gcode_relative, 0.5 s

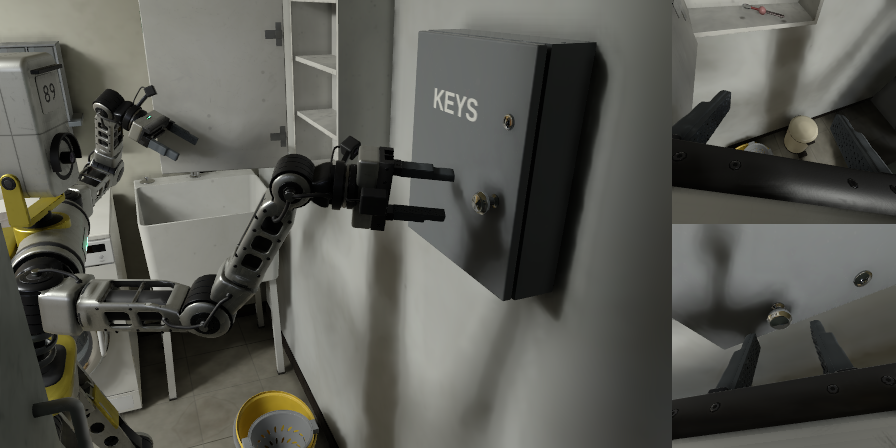R 633 -533 1405, 92 -39 -9, 0 -23 97, 56. L 351 235 1309, 77 -40 -50, -50 -87 -7, 110. Camera 244 -1148 1667, 32 86 -39, 94 -35 0

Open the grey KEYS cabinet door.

T1 G91 G1 X45.0 Y-17.3 Z-10.3 A-0.1 B1.3 C-5.8 S51.6
T2 G91 G1 X0.0 Y-0.1 Z0.0
